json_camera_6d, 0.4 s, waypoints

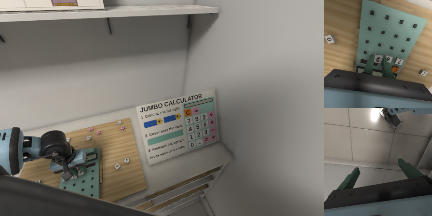R 332 845 543, 0 75 66, -64 -51 58, 110. L -357 278 569, 1 75 66, -93 25 -27, 21. Base. Head 12 41. Camera 1439, 0 -75 -66
{"right": {"position": [0.332, 0.845, 0.543], "rotation": [-0.769, 0.421, -0.480, -0.639, -0.508, 0.578], "gripper": 0.110}, "left": {"position": [-0.357, 0.278, 0.569], "rotation": [0.362, 0.608, -0.706, -0.932, 0.245, -0.267], "gripper": 0.021}, "base": [0.000, 0.000, 0.000], "head": [0.210, 0.715]}

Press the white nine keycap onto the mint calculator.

{"right": {"position": [0.333, 0.845, 0.542], "rotation": [-0.769, 0.422, -0.480, -0.639, -0.508, 0.578], "gripper": 0.110}, "left": {"position": [-0.353, 0.281, 0.571], "rotation": [0.359, 0.608, -0.708, -0.933, 0.247, -0.262], "gripper": 0.000}, "base": [0.000, 0.000, 0.000], "head": [0.210, 0.715]}
